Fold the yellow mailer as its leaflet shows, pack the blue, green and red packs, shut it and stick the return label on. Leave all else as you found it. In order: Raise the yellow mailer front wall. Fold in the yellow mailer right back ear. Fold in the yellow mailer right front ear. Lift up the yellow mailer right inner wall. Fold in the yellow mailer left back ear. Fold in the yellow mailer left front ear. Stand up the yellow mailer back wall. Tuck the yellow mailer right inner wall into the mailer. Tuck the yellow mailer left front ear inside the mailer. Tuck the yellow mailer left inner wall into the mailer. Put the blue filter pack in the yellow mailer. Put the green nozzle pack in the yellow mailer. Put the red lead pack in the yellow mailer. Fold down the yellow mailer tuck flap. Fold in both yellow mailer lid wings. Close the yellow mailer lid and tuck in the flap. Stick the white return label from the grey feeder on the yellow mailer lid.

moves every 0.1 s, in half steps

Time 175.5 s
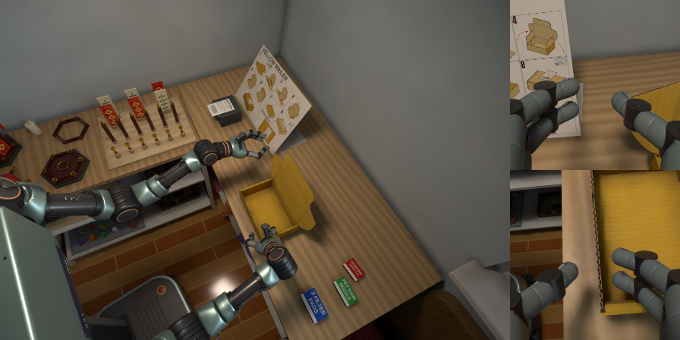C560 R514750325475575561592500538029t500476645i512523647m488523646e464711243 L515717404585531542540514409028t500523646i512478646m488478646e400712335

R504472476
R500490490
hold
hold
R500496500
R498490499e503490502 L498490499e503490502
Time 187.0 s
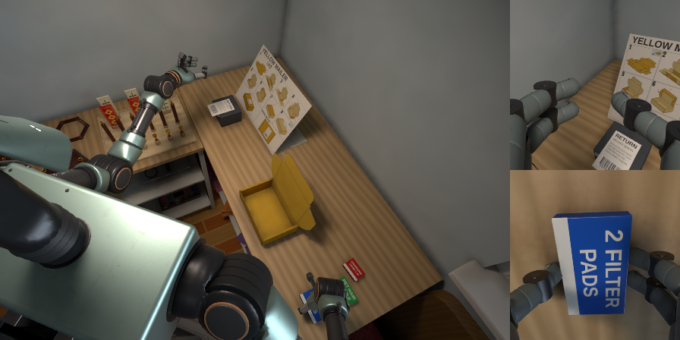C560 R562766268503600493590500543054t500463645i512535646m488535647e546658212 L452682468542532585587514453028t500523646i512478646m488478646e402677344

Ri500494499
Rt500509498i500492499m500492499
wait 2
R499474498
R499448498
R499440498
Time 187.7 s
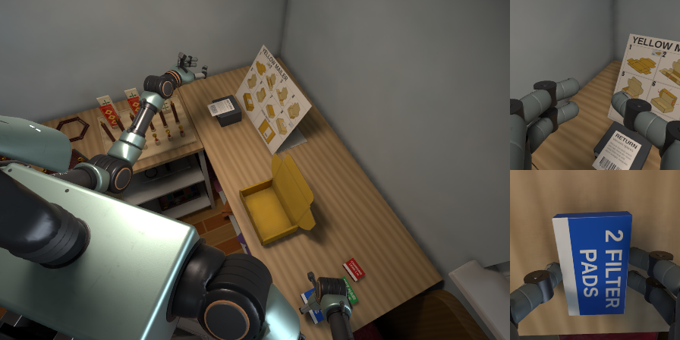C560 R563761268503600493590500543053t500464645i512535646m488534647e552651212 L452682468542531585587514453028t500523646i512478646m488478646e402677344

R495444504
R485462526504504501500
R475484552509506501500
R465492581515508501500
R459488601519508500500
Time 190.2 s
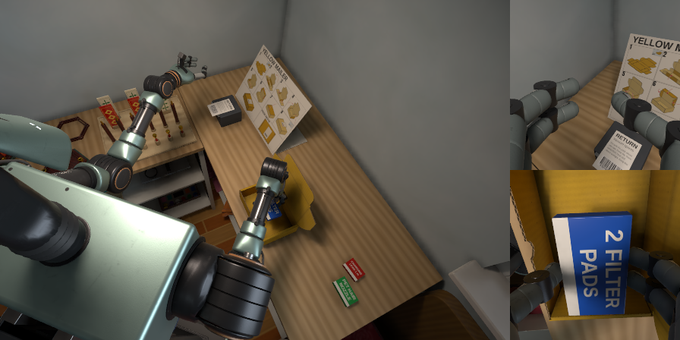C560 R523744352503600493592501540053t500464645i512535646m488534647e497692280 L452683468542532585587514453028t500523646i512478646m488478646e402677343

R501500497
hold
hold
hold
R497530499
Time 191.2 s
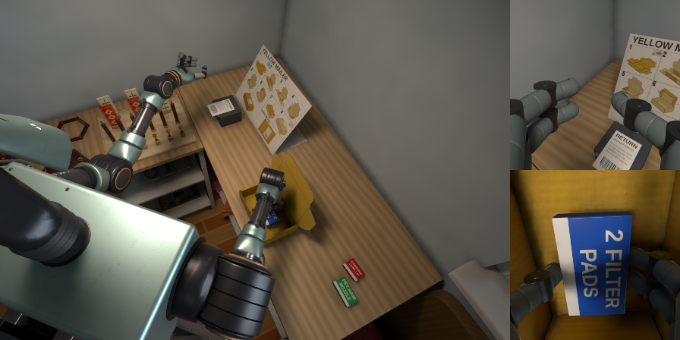C560 R523760351503600492592501540053t500464645i512535646m488534647e498692280 L452682468542532585587514453028t500523646i512478646m488478646e402677343

R499532498
R499528498
R499516498
R499504498t500507499i500495499m500494499
Rt500502500i500498500m500498500
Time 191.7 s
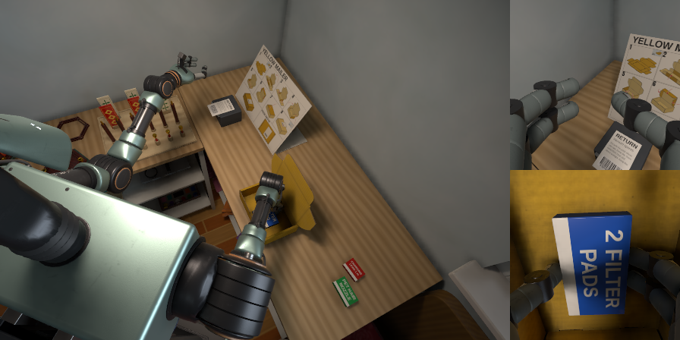C560 R523765351503600493592501540053t500464645i512535646m488534647e499692280 L452682468542532585587514453028t500523646i512478646m488478646e402677343

Rt500499500i500501500m500501500
Rt500498500i500502500m500502500
Rt500497500i500504500m500504500
Rt500496500i500504500m500505500
Rt500492500i500508500m500509500
Rm500507500
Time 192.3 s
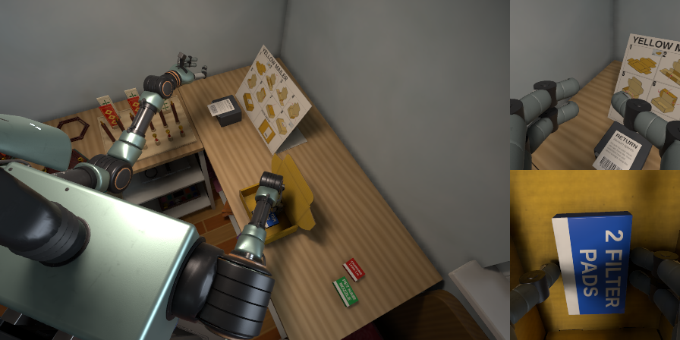C560 R523765351503600493592500540064t500459645i512540647m488540647e499692280 L452682468542532585587514453028t500523646i512478646m488478646e402677343

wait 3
Ri500501500
hold
hold
R500462500
R500424500
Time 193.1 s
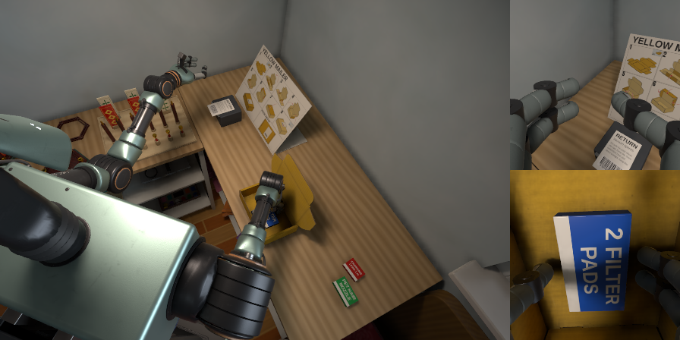C560 R523762352503600493592500540073t500454645i512545647m488544647e498692280 L452682468542532585587514453028t500523646i512478646m488478646e402677343

R499412498
R499420496501498502500t500499500i500501500m500502500
R503454491509492508500
R508494480519486515500m500501500
R514510466532476521500
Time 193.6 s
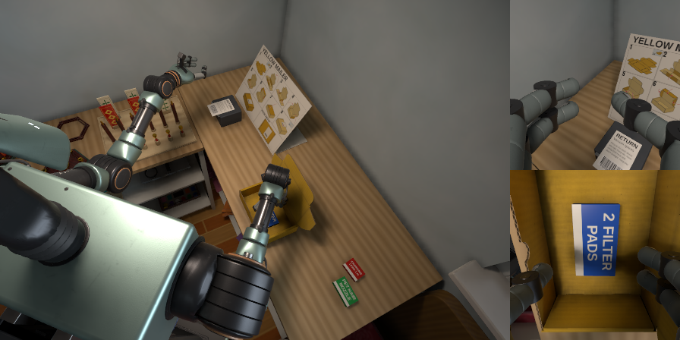C560 R524748350497600500589502545075t500453645i512545647m488546647e500694274 L452683468542532585587513452028t500523646i512478646m488478646e402677343

R517506455540470525500
R516496438540470525500
R515486428535472524500
R519484416528474522500
R529484407519480521500
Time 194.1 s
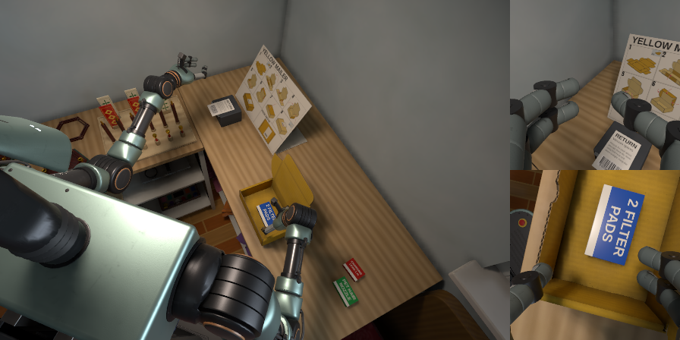C560 R528747334473592528574501568075t500453645i512545647m488546647e524688240 L452682468542531585587514452028t500523646i512478646m488478646e402677344

R545490404507488515500
R560498407498496507500
R572506418490504501500
R582512427486508496500
R586514434484512490500
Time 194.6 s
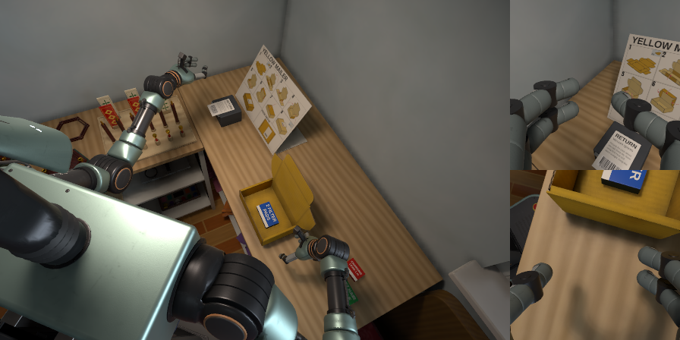C560 R542747312467591526571506570075t500453645i512545647m488546647e549665223 L452682468542531585587514452028t500523646i512478646m488478646e402677344

R589514438481514487500
R589512442482514485500
R591510443482514483500
R595508442481516481500
R591506443481518481500
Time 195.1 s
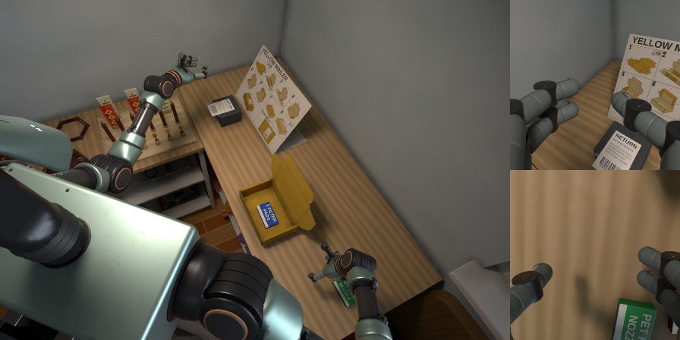C560 R570751294483598512582507557075t500453645i512545647m488546647e560651223 L452682468542531585587514452028t500523646i512478646m488478646e402677344

R591506443481518481500
R587504443481518481500
R570500450484516482500
R552498460487512485500
R526498477493506492500
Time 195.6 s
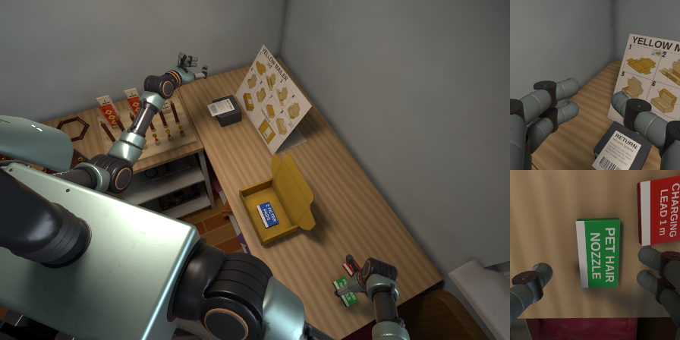C560 R592752280499600498590501543075t500453645i512545647m488546647e563646224 L452682468542532585587514453028t500523646i512478646m488478646e402677344

hold
R497496499
hold
hold
hold
R496496499
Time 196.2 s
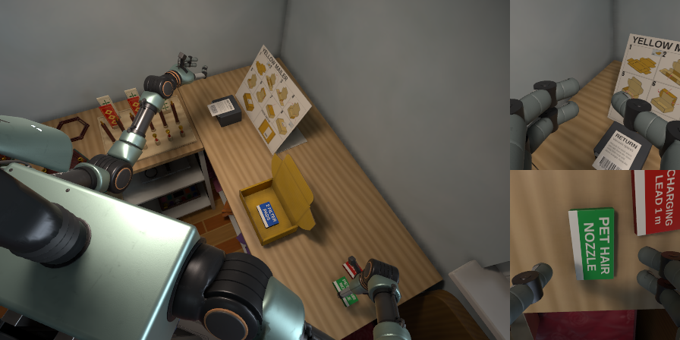C560 R593752280501600497590501543075t500453645i512545647m488546647e563646224 L452682468542532585587514453028t500523646i512478646m488478646e402677344

hold
hold
R497496497
hold
hold
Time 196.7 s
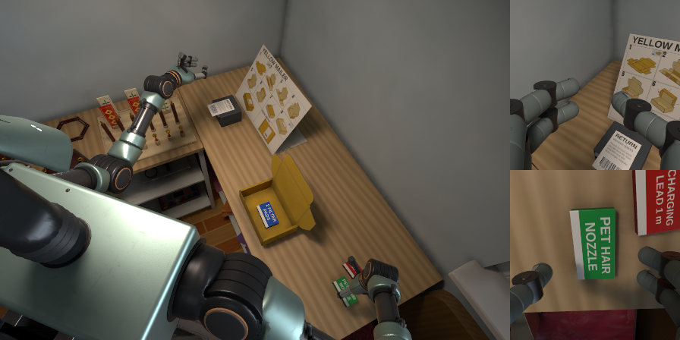C560 R593752279501600497590501543075t500453645i512545647m488546647e563646224 L452682468542532585587514453028t500523646i512478646m488478646e402677344

R496516499t500505500i500495500m500495500
R492534501
R492542501
R494542500t500504500i500497500
R496542499t500500501i500499500
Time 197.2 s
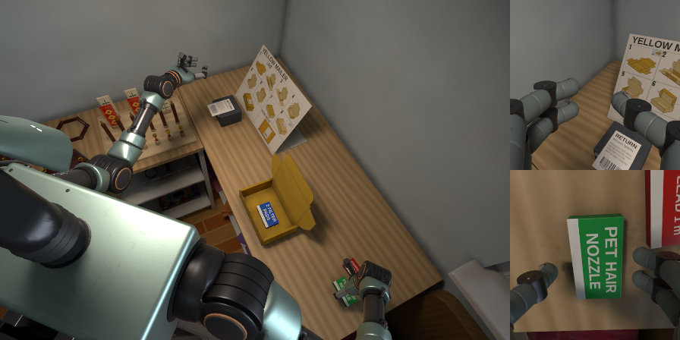C560 R592761280500600497590501543066t500458645i512541647m488541647e556658225 L452682468542532585587514453028t500523646i512478646m488478646e402677344

R497540499t500501500m500499500
R497522499
R497506499
hold
Rt500504500i500496500m500496500
Rt500505500i500495500m500495500
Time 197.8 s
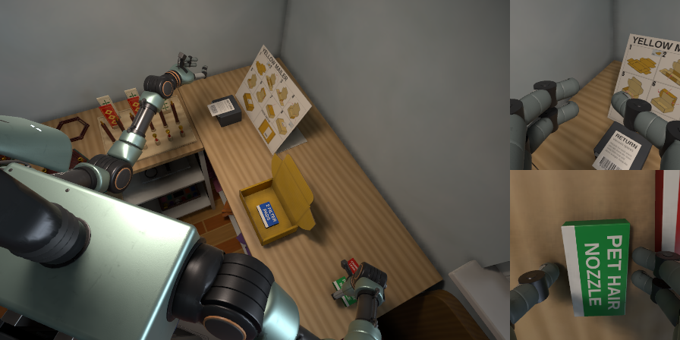C560 R592767280501600497590501543063t500460645i512540646m488540647e552664227 L452682468542531585587514453028t500523646i512478646m488478646e402677344

Rt500505500m500495500
Rt500505500i500495500m500495500
Rt500505500i500495500m500495500
Rt500505500i500495500m500495500
Rt500505500i500495500m500495500
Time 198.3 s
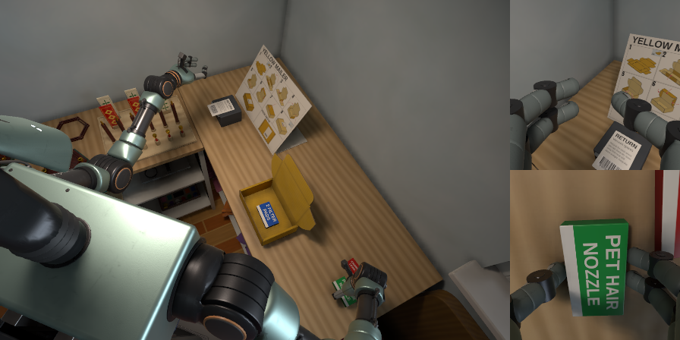C560 R592767280501600497590500543049t500467646i512534646m488533647e552664227 L452682468542532585587514453028t500523646i512478646m488478646e402677344

Rt500505500i500495500m500495500
Rt500499500i500495500m500500499
Rt500503499i500498500m500497499
Rt500507498i500497499m500495498
Rt500511498i500495499m500492499
Rt500510498i500494499m500493499
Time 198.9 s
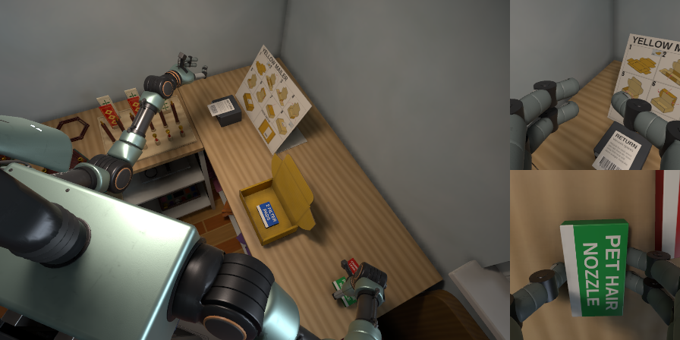C560 R592767280501600497590501543045t500469645i512532646m488532646e552664227 L452682468542532585587514453028t500523646i512478646m488478646e402677344

hold
Ri500493499m500492499
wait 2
R497472499
R499448498
R499440498
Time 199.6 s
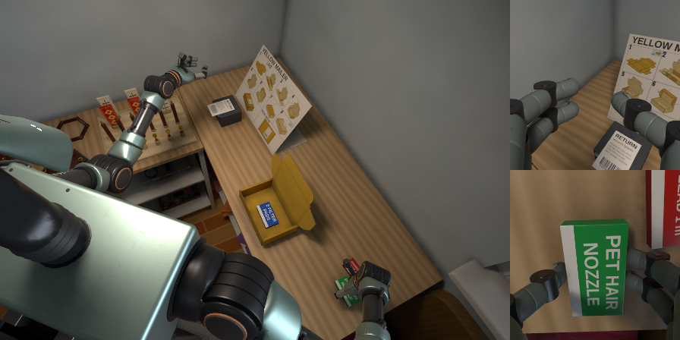C560 R592760280501600497590500543045t500469645i512532646m488532647e556659225 L452682468542531585587514453028t500523646i512478646m488478646e402677344

R494444502
R474458517497500503500
R452478532491500505500
R427484547487500506500
R407482557487500506500
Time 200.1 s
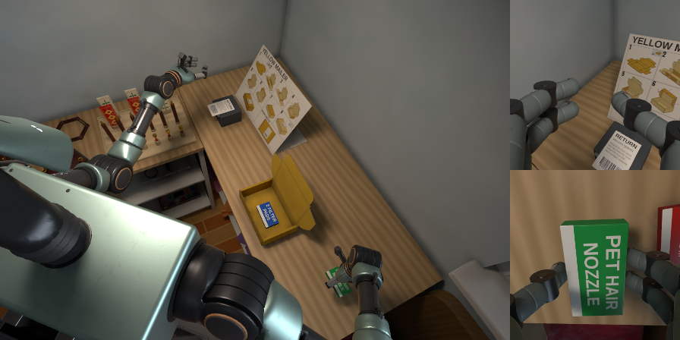C560 R580752288497600491590507543045t500469645i512532646m488532647e558656225 L452682468542532585587514453028t500523646i512478646m488478646e402677344

R403478563489500504500
R401476565490500503500
R405476564
R404476567
R409476571504502499500
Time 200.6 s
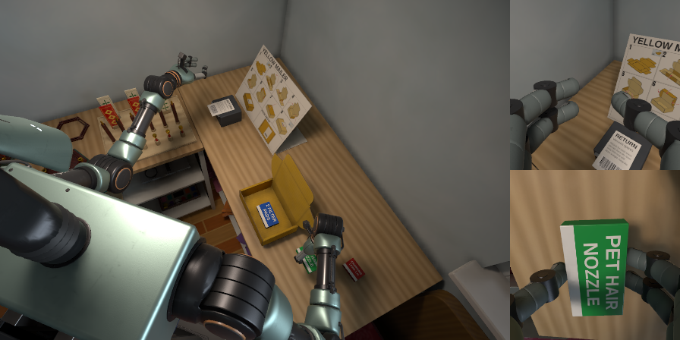C560 R554746306495599486590510542045t500469645i512532646m488532647e541678236 L452682468542532585587514453028t500523646i512478646m488478646e402677344

R414476574506504498500
R418480579506506498500
R421486588508508498500
R428492595510506497500
R434496597510504497500
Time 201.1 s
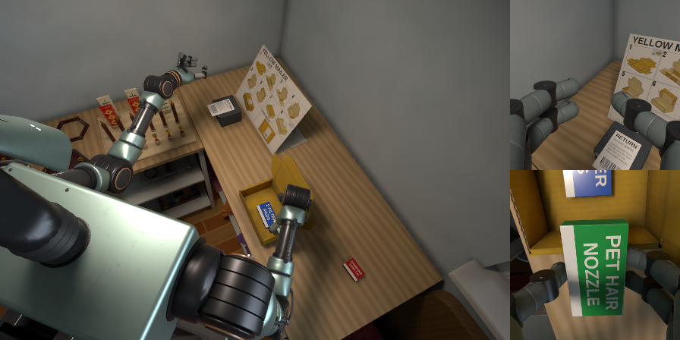C560 R534743330497600493593505537045t500469645i512532646m488532647e515693256 L452682468542532585587514453028t500523646i512478646m488478646e402677344

R443500596508500498500
R447504597507496496500
R455504584505494496500
R468502563503494497500
R483500531
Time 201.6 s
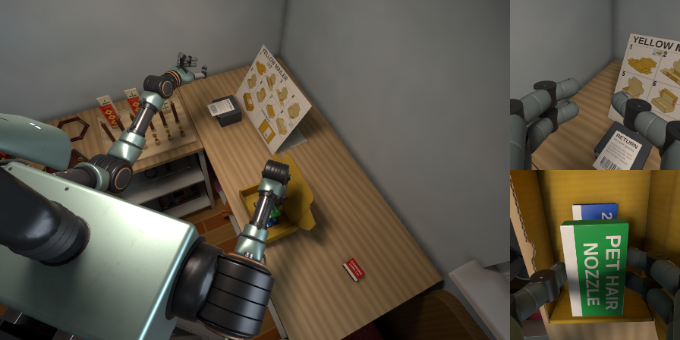C560 R523744352500600497591501541045t500469645i512532646m488532647e498693278 L452683468542532585587514453028t500523646i512478646m488478646e402677343

hold
R501498497502500499500
hold
R501504497502500499500
R501534497
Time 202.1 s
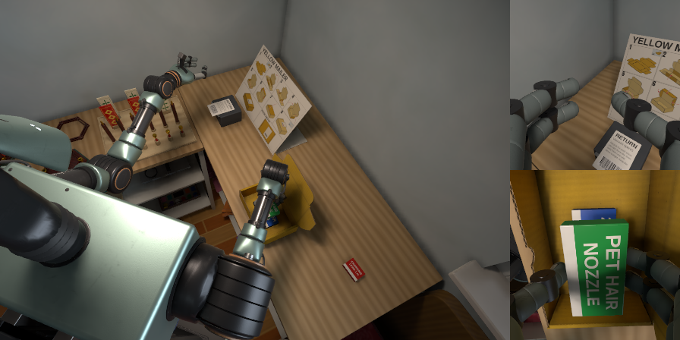C560 R523744353501600498591500541045t500469645i512532646m488532647e497693278 L452682468542531585587514453028t500523646i512478646m488478646e402677343

R503562495502500499500
R503562495
R501548496
R499536498
R499532498
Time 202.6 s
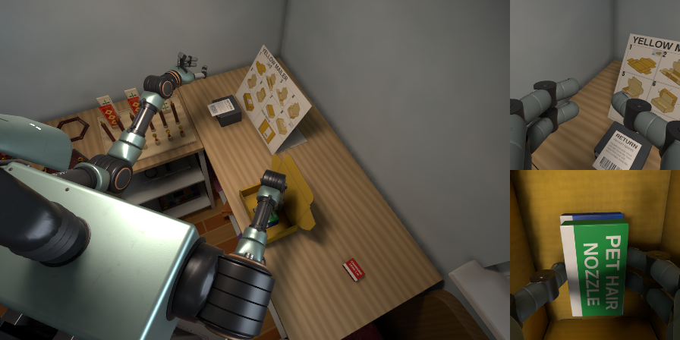C560 R523760352501600498591500541045t500469645i512532646m488532647e499693277 L452682468542531585587514453028t500523646i512478646m488478646e402677343

R499518498
Rt500507499i500495499m500494499
R499498498t500502500i500498500m500498500
Rt500499500i500501500m500501500
Rt500498500i500502500m500502500
Rt500497500i500504500m500504500
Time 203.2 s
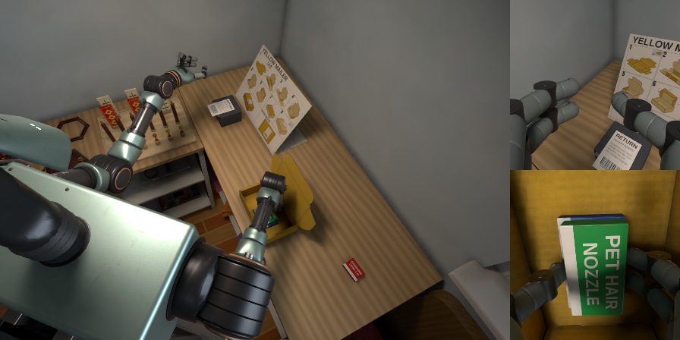C560 R523761352501600498591500541048t500467646i512533646m488533647e499693277 L452682468542531585587514453028t500523646i512478646m488478646e402677343

Rt500496500i500505500m500504500
Rt500491500i500508500m500508500
Ri500505500m500506500
hold
Ri500501500
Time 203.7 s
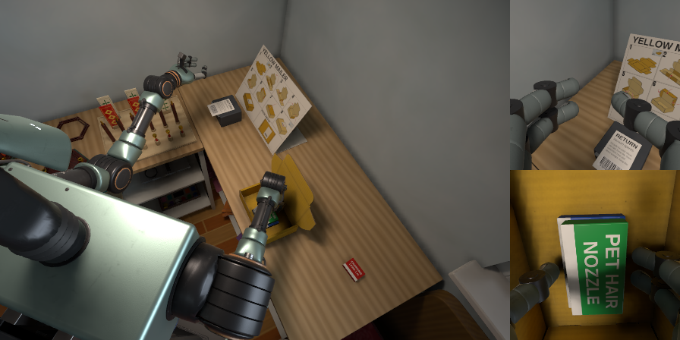C560 R523761352501600498591500541065t500459646i512540646m488540647e499693277 L452682468542531585587514453028t500523646i512478646m488478646e402677343

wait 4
R501500497
hold
hold
hold
R499468498499500498500
